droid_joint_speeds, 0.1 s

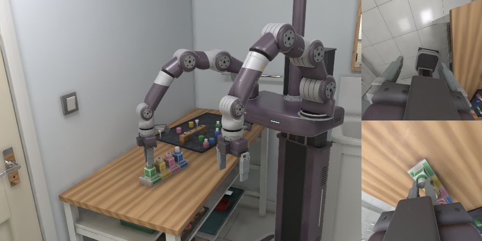R joints 11 60 11 71 1 38 -1, 548 -281 108, 1 1 -100, -18 -98 -1, 19. L joints -2 30 24 88 0 38 2, 482 172 212, 0 0 -100, 0 -100 0, 94. Torso joints 802. Base. Camera 1182 909 742, -53 -78 -32, -82 58 -5

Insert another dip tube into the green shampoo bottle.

[0.00, 0.00, 0.00, 0.00, 0.00, 0.00, 0.00, 0.69, 0.00, 0.00, 0.00, 0.00, 0.00, 0.00, 0.00, 0.00, 0.000, 0.000, 0.000, 0.00]
